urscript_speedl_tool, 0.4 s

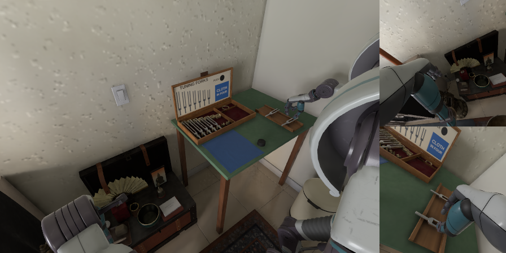R 613 674 950, -1 100 0, -52 -1 86, 12, tips 22 35 153, 23 81 155, 9 54 93. L -323 587 263, 0 100 0, 73 0 -68, 119, tips 21 13 152, 30 -130 154, 6 -130 154. Base. Camera 748, -3 61 79, 100 5 0

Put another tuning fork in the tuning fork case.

speedl(in_tool([-0.005, -0.004, 0.015, -0.01, 0.00, 0.02]), a=5) # right
rq_move(228) # right
set_thumb([0.000, 0.000, 0.000]) # right
set_index([0.000, 0.000, 0.000]) # right
set_middle([0.000, 0.000, 0.000]) # right
speedl(in_tool([0.000, 0.000, 0.000, 0.00, 0.00, 0.00]), a=5) # left
rq_move(0) # left
set_thumb([0.000, 0.000, 0.000]) # left
set_index([0.000, 0.000, 0.000]) # left
set_middle([0.000, 0.000, 0.000]) # left
set_base([0.000, 0.000, 0.000])
